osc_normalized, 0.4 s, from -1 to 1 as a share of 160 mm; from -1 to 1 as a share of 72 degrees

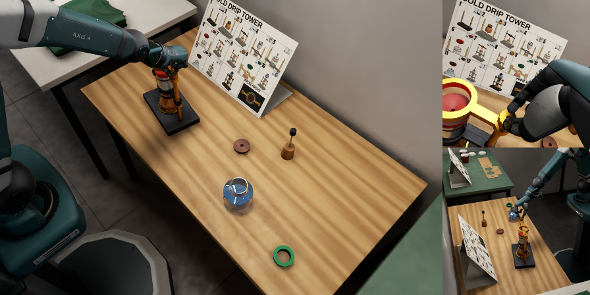R 580 102 269, 9 30 -95, 97 -24 2, 0, tips 12 36 123, 16 58 125, 6 43 74. Base. Camera 155 -549 966, 39 41 -82, 72 -69 0

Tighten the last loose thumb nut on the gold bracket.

[0.007, 0.012, 0.143, -0.136, 0.009, 0.173, 0.99, 0.000, 0.012, -0.006, 0.005, -0.014, -0.007, -0.002, 0.001, -0.013, 0.000, 0.000, 0.000]
